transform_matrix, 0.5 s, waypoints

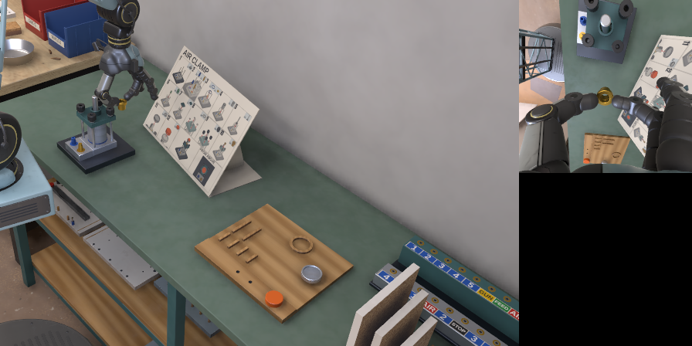R 468 205 234, -1 -1 -100, 95 30 -1, 21, tips 0 -24 158, 30 95 176, 0 20 160, -30 95 176. Camera -98 -1224 1187, 48 63 -61, 84 -54 10
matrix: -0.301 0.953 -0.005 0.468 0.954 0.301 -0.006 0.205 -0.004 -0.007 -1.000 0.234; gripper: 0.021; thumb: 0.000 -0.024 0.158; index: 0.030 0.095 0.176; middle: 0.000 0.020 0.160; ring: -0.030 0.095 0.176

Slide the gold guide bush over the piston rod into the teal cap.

matrix: -0.180 0.984 -0.010 0.430 0.984 0.180 0.000 0.313 0.002 -0.009 -1.000 0.231; gripper: 0.006; thumb: 0.000 -0.011 0.152; middle: 0.000 0.001 0.151
